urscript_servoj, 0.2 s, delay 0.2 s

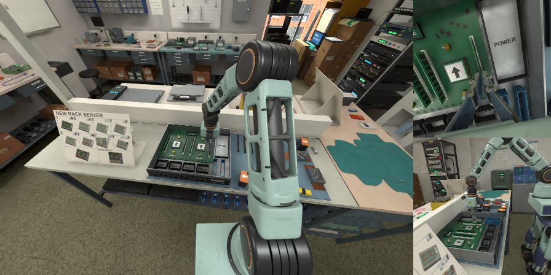R joints -1 41 15 103 -16 38 33, 513 103 55, 0 0 -100, -15 -99 0, 2. Torso joints 441. Base. Head -1 47. Camera -4 133 697, 68 -1 -73, -2 -100 0
servoj([-0.0135, 0.7094, 0.2594, 1.7970, -0.2789, 0.6700, 0.5786])
rq_move(251)
set_torso([0.441])
set_base([0.000, 0.000, 0.0000])
set_head([-0.0182, 0.8200])

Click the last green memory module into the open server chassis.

servoj([-0.0101, 0.6978, 0.2618, 1.8025, -0.2739, 0.6745, 0.5736])
rq_move(255)
set_base([0.000, 0.000, -0.0001])
